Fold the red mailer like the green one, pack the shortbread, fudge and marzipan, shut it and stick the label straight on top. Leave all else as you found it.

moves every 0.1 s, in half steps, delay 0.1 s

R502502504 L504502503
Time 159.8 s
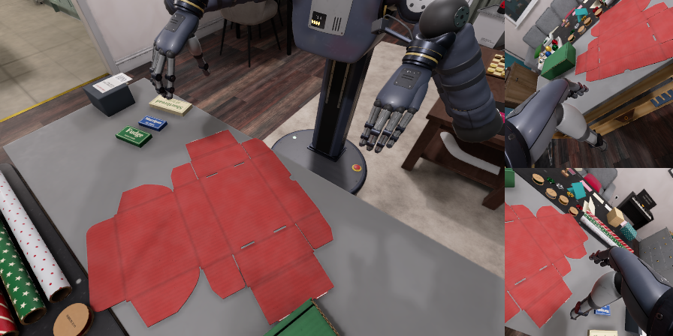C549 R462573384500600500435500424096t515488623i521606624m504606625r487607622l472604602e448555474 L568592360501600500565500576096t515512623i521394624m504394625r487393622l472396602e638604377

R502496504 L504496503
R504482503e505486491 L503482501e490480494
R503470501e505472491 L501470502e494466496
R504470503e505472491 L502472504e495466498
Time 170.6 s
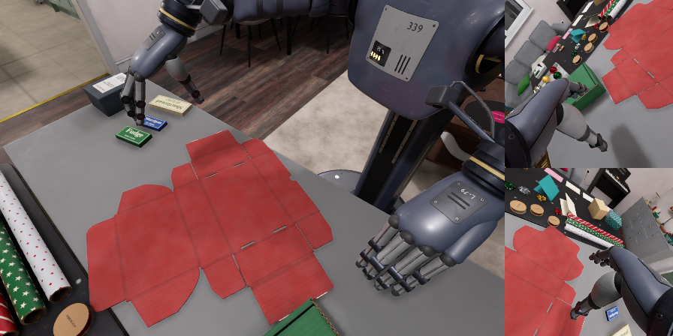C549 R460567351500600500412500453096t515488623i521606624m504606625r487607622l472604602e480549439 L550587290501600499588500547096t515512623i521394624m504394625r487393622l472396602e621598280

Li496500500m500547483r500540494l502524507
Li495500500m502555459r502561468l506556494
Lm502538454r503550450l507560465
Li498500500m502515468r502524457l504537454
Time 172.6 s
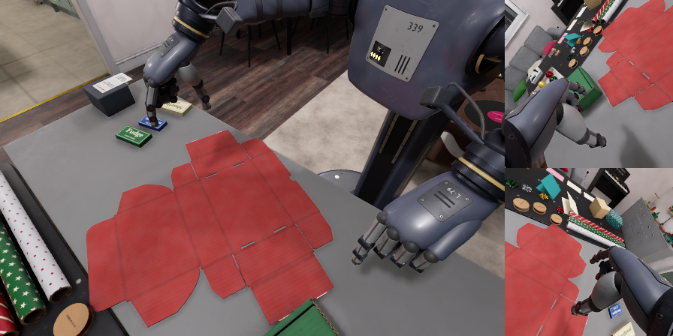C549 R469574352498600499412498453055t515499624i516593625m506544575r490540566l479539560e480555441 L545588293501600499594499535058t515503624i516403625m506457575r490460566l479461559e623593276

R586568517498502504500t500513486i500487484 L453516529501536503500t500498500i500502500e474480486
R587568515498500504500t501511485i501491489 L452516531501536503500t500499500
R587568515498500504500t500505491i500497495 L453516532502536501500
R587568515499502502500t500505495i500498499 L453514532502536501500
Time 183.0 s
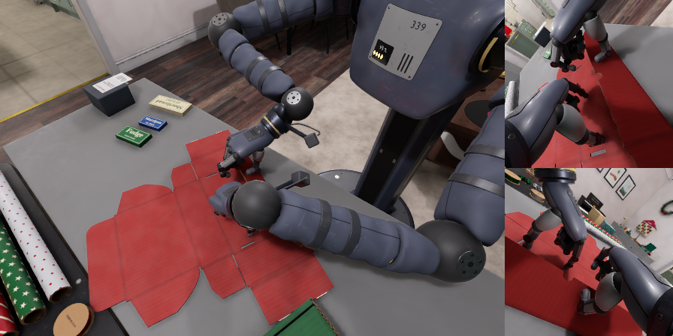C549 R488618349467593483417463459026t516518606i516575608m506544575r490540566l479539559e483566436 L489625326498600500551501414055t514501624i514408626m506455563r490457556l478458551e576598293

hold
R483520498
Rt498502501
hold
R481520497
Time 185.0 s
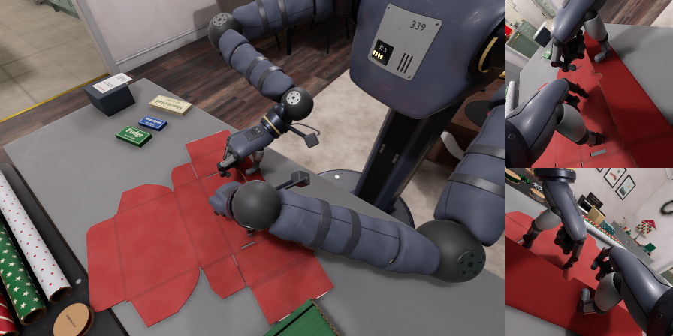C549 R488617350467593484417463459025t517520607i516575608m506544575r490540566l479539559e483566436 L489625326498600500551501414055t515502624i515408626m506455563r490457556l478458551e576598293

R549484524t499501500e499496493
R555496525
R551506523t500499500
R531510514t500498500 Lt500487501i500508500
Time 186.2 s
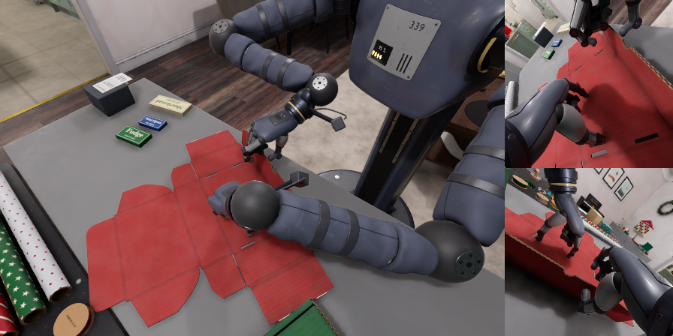C549 R500613356467593484417463459026t516518607i516575608m506544575r490540566l479539559e483567434 L489625326498600500551501414055t515502624i515408626m506456566r490458559l479459554e576598293

R448514474e494484515 Lt500491501i500505500
R451522476t500501499 Lt500492501i500504501m500499500r500500499l501500500
R459526480 Lt500493501i500503501r500500499
R467528485499500502500 Lt500494501i500502501
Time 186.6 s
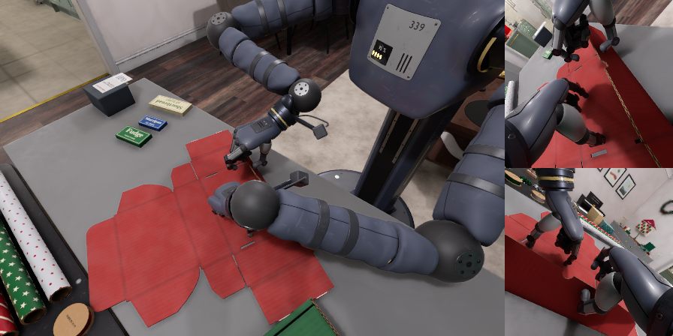C549 R490616351467593484416464459027t516518607i516575608m506544575r490540566l479539559e483566436 L489625326499600500551501414055t515502624i515408625m506456569r490459561l479460556e576598293

R477528488 Lt500495500i500501500m500501501r500500501l500500501
R482524491499500502500 Lm500501502r500500502
R483526493t501501500 Lt500494501i500503501r500500501
R481526492 L502544496t501495501i501502501
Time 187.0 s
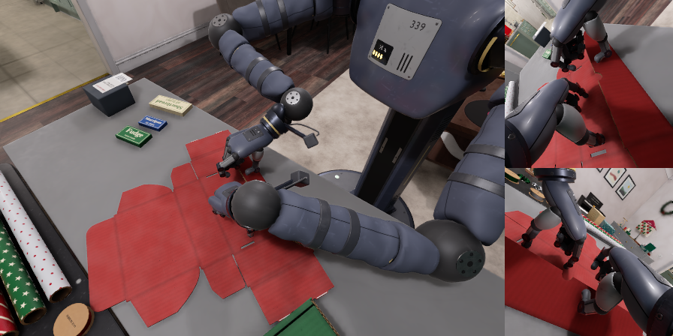C549 R487618350466593483417462459026t515518606i516575608m506544575r490540566l479539559e483567436 L489625326498600500551501414055t514502624i514407625m506457570r490459562l478460556e576598293

R481526492t502501500
Lt501496501i501501500m500500501r500500501
R480526494 Lt501495501i501502500l501501501
Rt503501500
Lt501496501i501501501
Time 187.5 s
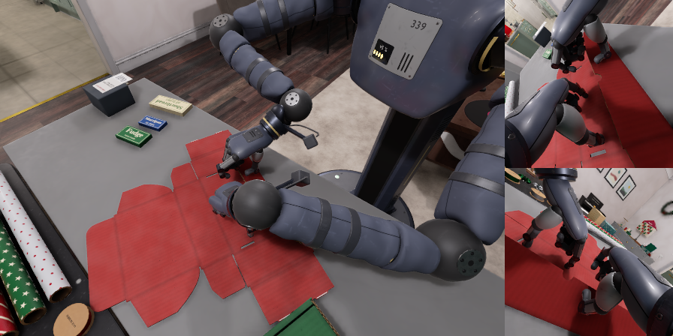C549 R487619349467593483417463458026t515519606i516575608m506544575r490540566l479539559e483567436 L489625327498600500552501414054t514502624i514408625m506457571r490459563l479461557e576598293

hold
Li501500500m500500501
Rt503500501 Lt501494500i501503500r500500501
Rt504500501e509534509 Lt501489501i501507501m500500499r500500499l500500499
R481526492e519564519 Li501508501m500500497r500500497l500500498
R481526492e526576523 Lt501491501i501506501
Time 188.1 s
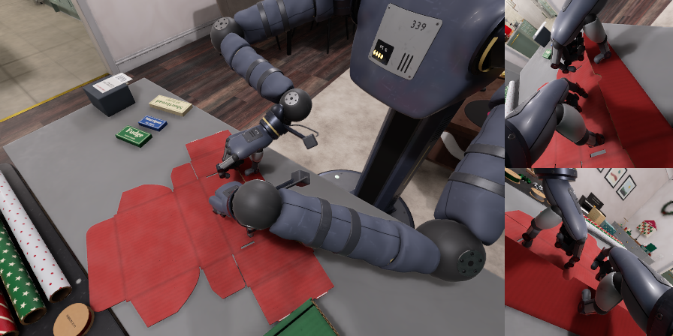C549 R487619349467593483417463458026t515518606i516575608m506544575r490540566l479539559e485573439 L489625327498600500552501414054t514502624i514408625m506457570r490459562l479461556e576598293

Re532578521 Lt501493501i501504501m500500497r500500497l500499498
Re535576519 Lt501494501i501503501r500500499
Re539574516 Lt501495501i501502501m500499500r500500501l500499500
Rt504501501e545572513 Li501501500m500500502l501500501
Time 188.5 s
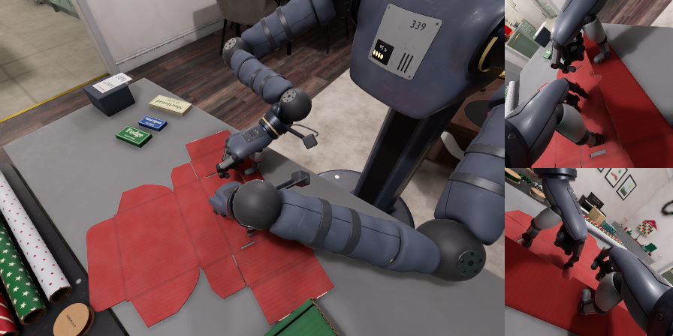C549 R487619349467593483417463458026t516518606i516575608m506544575r490540566l479539559e492589443 L489625327498600500552501414054t514502624i514408626m506456568r490459560l478460555e576598293

Re549570510 Lr500500502l501500502
Re552568505 Lt501493501i501504500
Rt504502501e555566502 Lt501494501i501503501
Re545550501 Lt501495501i501502501
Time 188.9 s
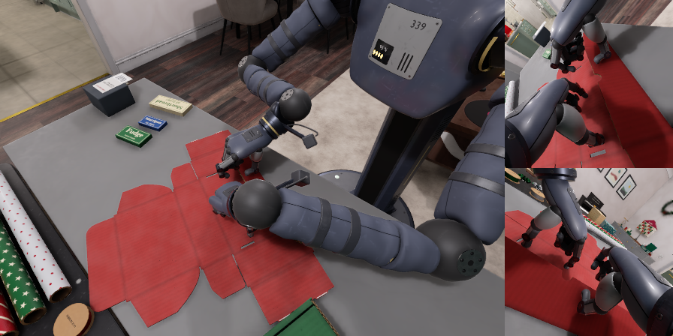C549 R487619350467593483417463458027t516518606i516575608m506544575r490540566l479539559e502603444 L489625327498600500552501414055t514502624i514408625m506457570r490459562l479460556e576598293

Li501501501
Rt504502501 Lt501496500m500500501r500500501
hold
Lt501494501i501503500
Rt505503501 Lt501495501i501502500r500500499
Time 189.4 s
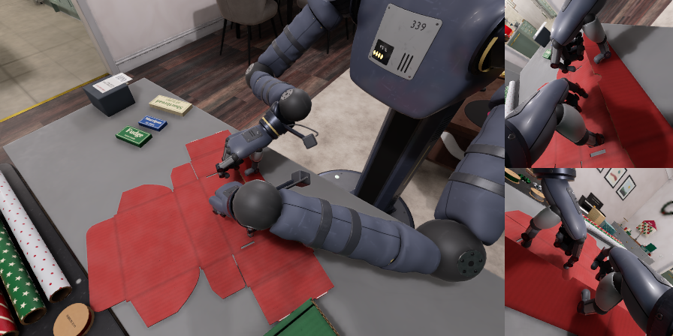C549 R487619350467593483417463458027t516518606i516575608m506544575r490540566l479539559e505606445 L489625326498600500552501414054t514502624i514407625m506457570r490459563l479460557e576598293

hold
Lt501496501i501501501
Lr500500501
Lm500500501l500501501
hold
Lt501494501i501503500
Lt501491501i501505500m500500499r500500499l500500499
Lm500500497r500500497l500499498
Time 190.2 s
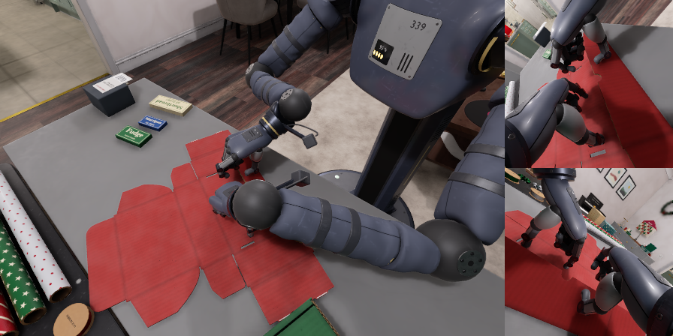C549 R487619350467593483417463458027t516518606i516575608m506544575r490540566l479539559e505606445 L489625327498600500552501414055t514502624i514408625m506457571r490459563l479461558e576598293

R495514497 Lt501493501i501504501
R513498505t504504501 Lt501494501i501503501l500499498
R530486512 Lt501495501i501502501r499500500l501500500
R542480516t502502500 Li500501501m500500501r499500501
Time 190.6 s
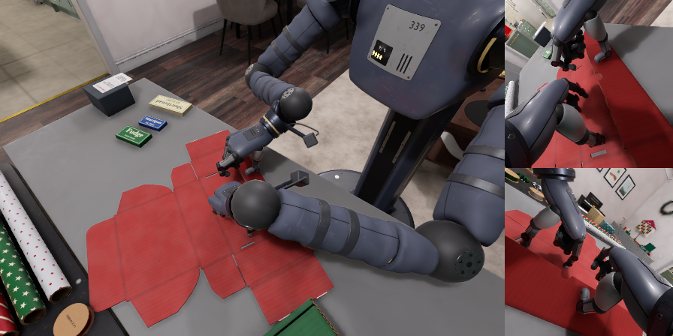C549 R489617351466593483417463459024t519521607i516575608m506544575r490540566l479539559e505606444 L489625326499600500551501414055t515502624i515408625m506457568r490459561l478460555e576598293

R539486516t500500499 Lm500500502r500500502l500501502
R532496513t499499500 Li500501500r500500502
R524502511t498499500 Lt500493501i500504500l500500501
R522506510t498498500 Lt500488501i500508501m500500499r500500499l501499499
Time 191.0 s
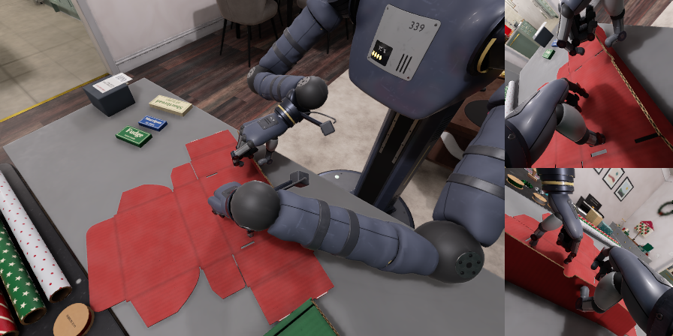C549 R497613355466592483417462459024t519521607i516575608m506544575r490540566l479539559e508608444 L489625326499600500551501414055t515502624i515408626m506457570r490459563l478461557e576598293

R522510510t497498500 Lt500490501i500506501m500500497r500500497l501499498
R524514511e503502504 Lt500492501i500504501
R517512507 Lm500499498r500499498l500500498
hold
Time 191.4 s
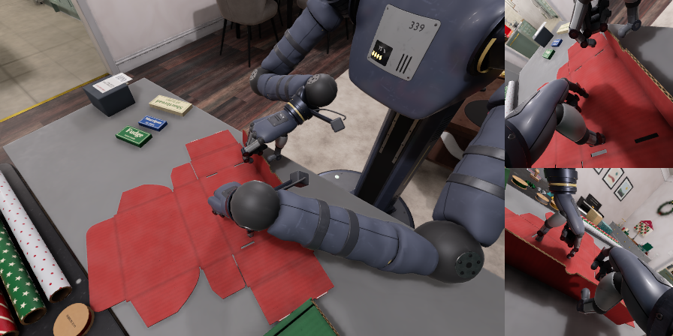C549 R503614357466592483417462459025t516519607i516575608m506544575r490540566l479539559e509609445 L489625326499600500551501414055t515502624i515408626m506457568r490459560l479460555e576598293

hold
Lt500491501i500505501
hold
R496506498 Li500506501
R496508498 Lt500489501i500508500m500500499r500500499l500499499
Lt500486501i501511500m500500497r500499498l500499498
Lr500499498
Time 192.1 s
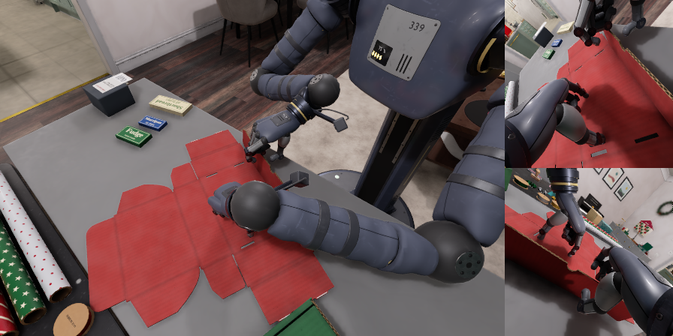C549 R503615358466592483417462459026t516519607i516575608m506544575r490540566l479539559e509610445 L489625326499600500551501414055t515502624i515408626m506456566r490458559l478459553e576598293

Lt500488501i500508501m500499497r500499498l500499498
Lt500490501i500505501m500500499
R495504504501498498500t499494503i499506503 Lt500493501i500503501m500500501r500500501l501500501
R488500527502490496500t499490510i499513515 Lt500494501i500502501m500501503r500501502l501501502
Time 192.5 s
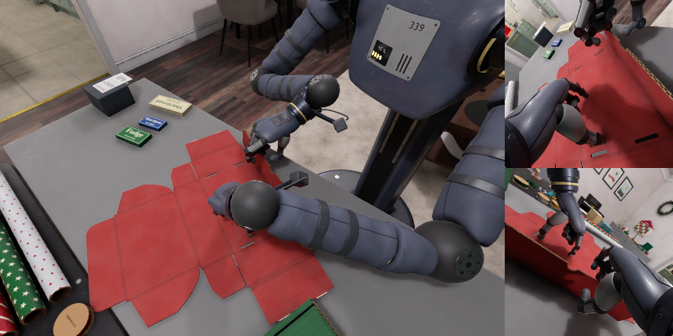C549 R503615358466593483417462459026t516519607i516576608m506544575r490540566l479539559e509609446 L489625326499600500551501414055t515502624i515408625m506455563r490457557l478458551e576598293

R481494549502482496500t499487516i499510516 Lt500495500i500502500m500501504r500501503l501502503
R478492558502480496500t499490513e475456598 Lm500501504r500501503l500501503
R476494557502482496500t502494507i500503504 Lt500493501i500503500
R468500551502482496500t501499502 Lt500494501i500502501
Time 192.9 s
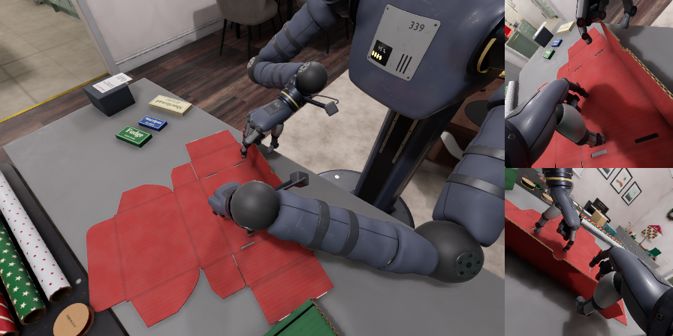C549 R499613368470593480422464448046t515504623i515588624m506544575r490540566l479539559e505602466 L489625326499600500551501414055t515502624i515408625m506457568r490459560l479460555e576598293

R462506545501482498500t500500501 Lt500495501m500500501r500500501
R456508540500484500500t499499500 Li500501501m500500502r500500501l501501501
R455510533501482498500t499499500 Lt500496501r500501502
R459510517501474498500 Lm500500502l500501502
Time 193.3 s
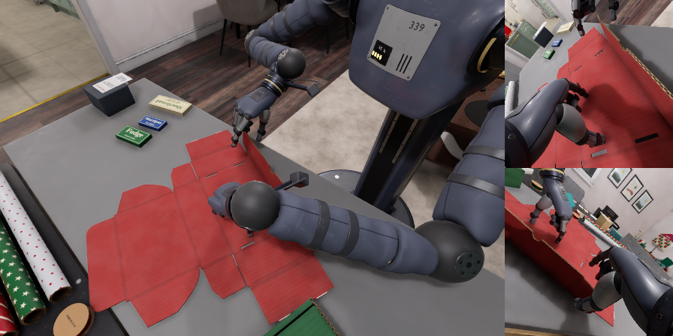C549 R492613378474594477429465438049t515503625i515591626m506544575r490540566l479539559e506588486 L489625326498600500551501414055t515502624i515408626m506457570r490459562l479460556e576598293

R464510499500466500500 Lt500495501i500501500
R465510486499464497500 Lt500493501i500503500
R464506478497464494500 Lt500491501i500505500m500500498r499499498l501499498
R466506470495464493500e473466488 Lt500492501i500504501m500500497
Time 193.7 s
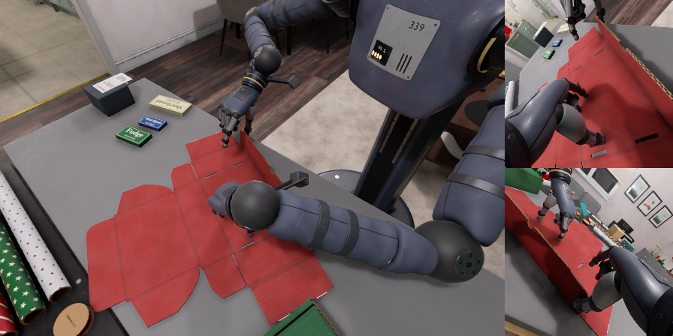C549 R484614378482594472446466423049t515503624i515591626m506544575r490540566l479539559e505577493 L489625326499600500551501414055t515502624i515408625m506457571r490460563l478461558e576598293

R469508465494464490500 Lt500493501i500503501r500499498
R475508462494464486500 Lt500494501i500502501l500500499
R482510458492464485500 Li500502500m500500501
R491510454494466486500t499502500 Lt500493501i500503500r500500501
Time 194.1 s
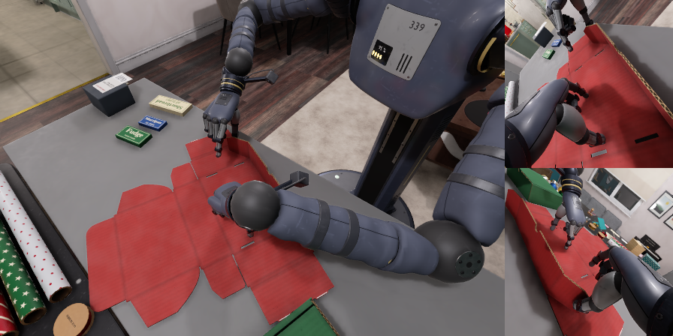C549 R479614371498594465466466412051t516502624i515591626m506544575r490540566l479539559e498570489 L489625326498600500551501414055t515502624i515408626m506457569r490459561l479460555e576598293

R498510453497466485500 Lt500492501i500504500m500499500r499500500
R504514446495466484500t498510501 Lt500493501i500502501
R511518438493466483500t497516501 Lt501494501
R522520433493464483500t496524502 Lt501494501i501500501m500500501r500500501l500500501
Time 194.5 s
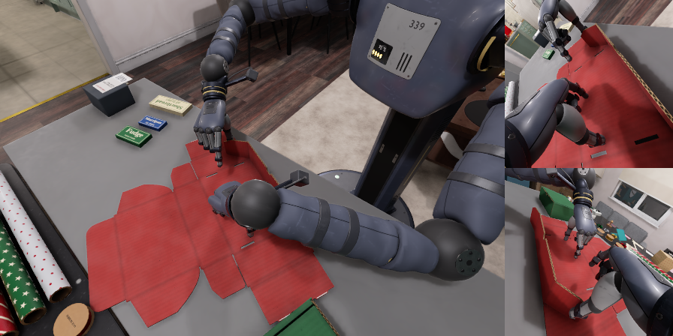C549 R479614364518592466485469406068t518484621i515591626m506544575r490540566l479539559e492570479 L489625327498600500551501414056t514504624i514409625m506456569r490459561l478460555e576598293

R533520425492464482500t494530503 L504546493
R546526418491464484500t494536502 L506548489i502496500m500501502r500501502l501500502
R544524451497466489500t498519499 L506546485498498495500t501497500i500496499m500500505r500500502l500500502
R538510484497472494500t501510499 L508546493t499501500r500500502
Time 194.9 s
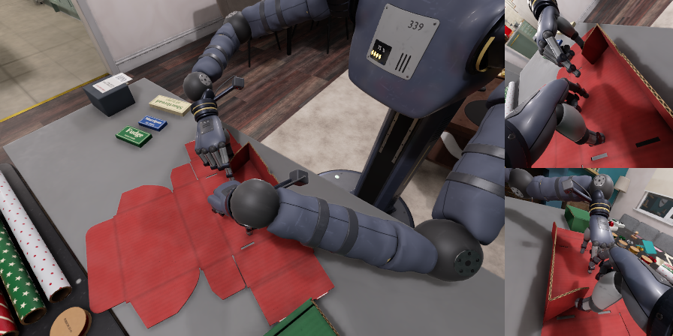C549 R487617352537588471507467406039t512513624i515591626m506544575r490540566l479539559e489579464 L489625326499600499552500414051t517497624i516405626m506457571r490459563l478460557e575598293

R531508494498478495500t502502500 L506546497t498503500i499502500m500500503r500500502l500500502
R526510494501482498500t502497501 L504544497t499503500r500500502
R522508494502484501500t502493501 Lt499503500
R511506497t502491501 Li500501500r500501501
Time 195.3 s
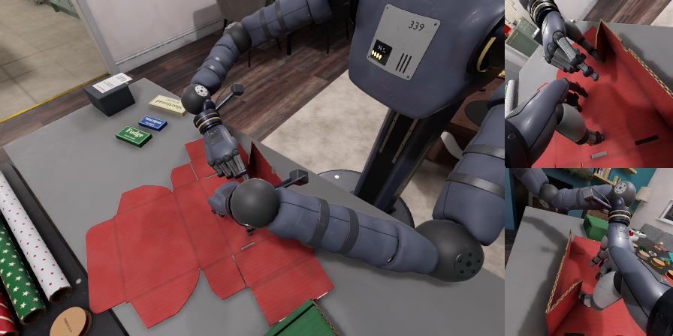C549 R494618351543587477521465409036t513516624i515591626m506544575r490540566l479539559e489581459 L489625327499600499552500415052t515499624i515406625m506457575r490459565l478460559e575598293

R501506498501498498500t502491501 Ll501501501
Rt501491500
R499506497t501493500 L506544494t499502501i500500501
R499504497t501494500 L499506497500500500500
